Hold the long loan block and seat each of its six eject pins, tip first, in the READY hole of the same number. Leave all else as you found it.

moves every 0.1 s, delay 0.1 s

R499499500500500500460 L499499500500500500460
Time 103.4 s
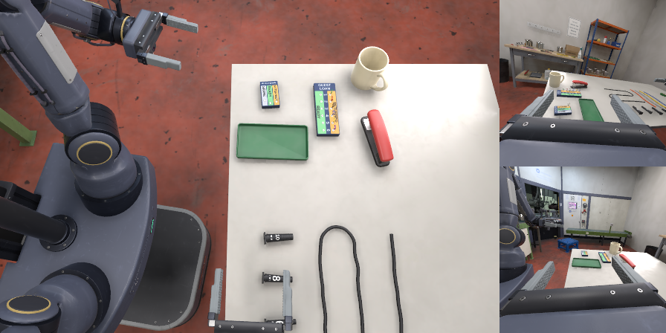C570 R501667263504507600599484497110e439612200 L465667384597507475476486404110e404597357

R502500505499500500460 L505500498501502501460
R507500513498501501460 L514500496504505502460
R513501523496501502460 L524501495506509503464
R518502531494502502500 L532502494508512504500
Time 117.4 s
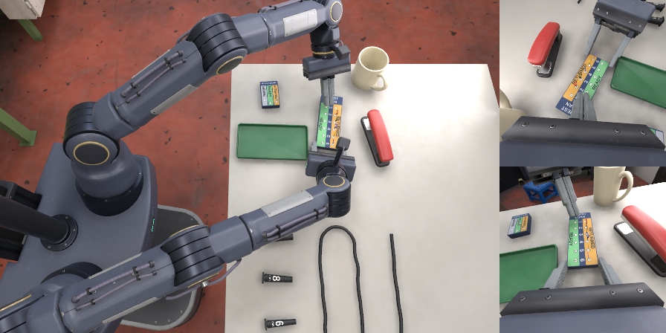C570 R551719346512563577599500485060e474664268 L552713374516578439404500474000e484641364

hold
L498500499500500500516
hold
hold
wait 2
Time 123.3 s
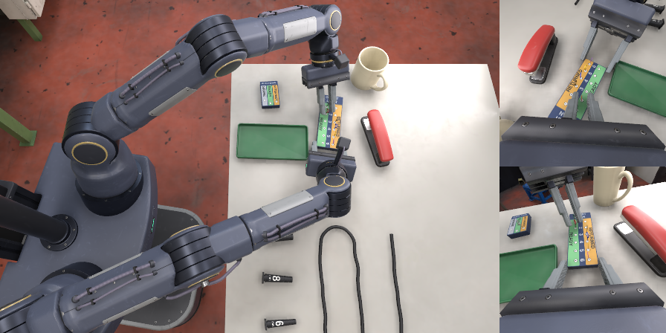C570 R551719346512563577599500485060e474665268 L552714368516577439404499474016e483638361

L498489499
L500482498
L505485492
L510493486
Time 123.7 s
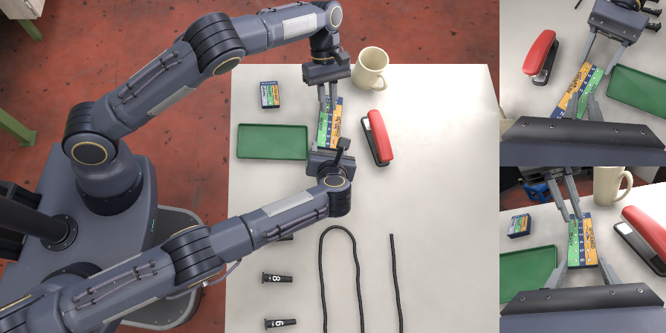C570 R551719346512563577599500485060e474665268 L552710368516577439404500474016e482636360

L511498484
L510502486
L506507492
L501510497
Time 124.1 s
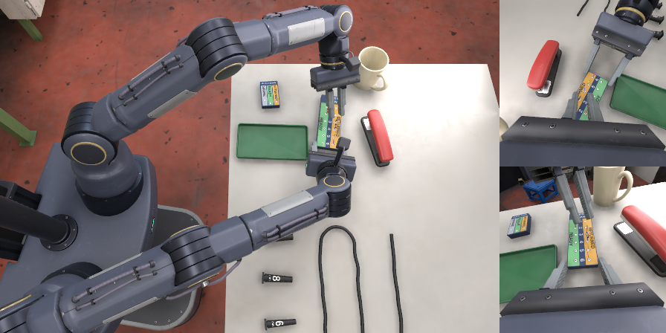C570 R551719346512563577599500485060e474665268 L557709362516578439404499474016e484638358

L498510499
L498507500
hold
L499500499
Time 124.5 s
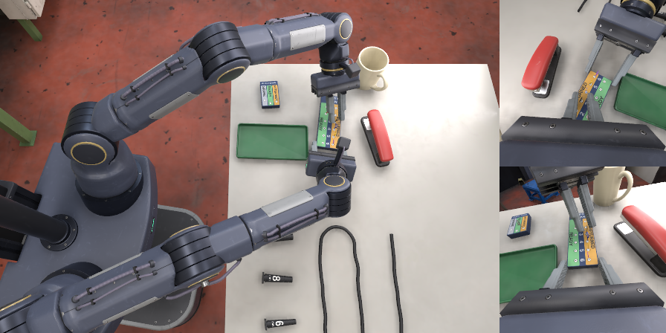C570 R551719346512563577599500485060e474665268 L557713362516577439404499474016e485640358

hold
hold
L499498499501500500484
hold
hold
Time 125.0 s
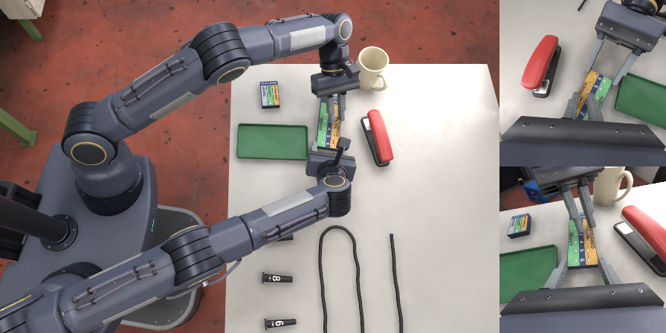C570 R551719346512563577599500485060e474665268 L557714362516578439404500474016e485640358

hold
hold
hold
hold
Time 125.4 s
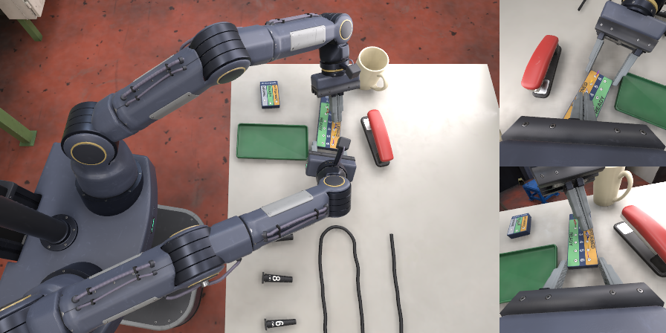C570 R551719346512563577599500485060e474665268 L557713362516578439404500474000e485640358

hold
L498494499
L498489499
L499489499e501500498
L497493500e501501498
